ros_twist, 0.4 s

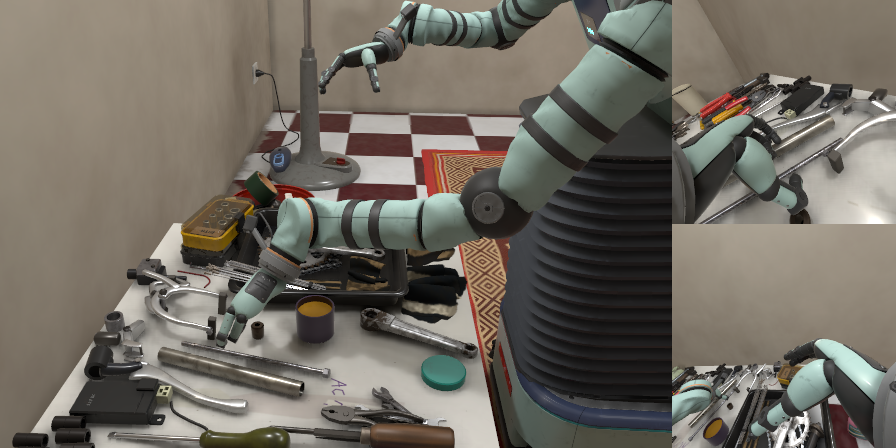R 544 -152 679, 12 82 -56, 99 -15 -2, 81, tips 13 -10 103, 18 89 104, 3 90 105. L 699 216 396, 40 -10 -91, -25 -97 0, 32, tips 13 -9 92, 13 -70 93, 5 -37 62. Camera 483 937 969, 7 -88 -46, -100 -8 0

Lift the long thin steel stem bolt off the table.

right_twist: {linear: {x: 0.000, y: 0.000, z: 0.000}, angular: {x: 0.00, y: 0.00, z: 0.00}}
right_gripper: {position: 0.081}
right_thumb: {thumb_x: 0.000, thumb_y: 0.000, thumb_z: 0.000}
right_index: {index_x: 0.000, index_y: 0.000, index_z: 0.000}
right_middle: {middle_x: 0.000, middle_y: 0.000, middle_z: 0.000}
left_twist: {linear: {x: -0.039, y: 0.013, z: -0.016}, angular: {x: 0.09, y: 0.35, z: 0.02}}
left_gripper: {position: 0.011}
left_thumb: {thumb_x: 0.004, thumb_y: -0.025, thumb_z: -0.002}
left_index: {index_x: 0.002, index_y: 0.023, index_z: -0.002}
left_middle: {middle_x: 0.000, middle_y: 0.000, middle_z: 0.000}
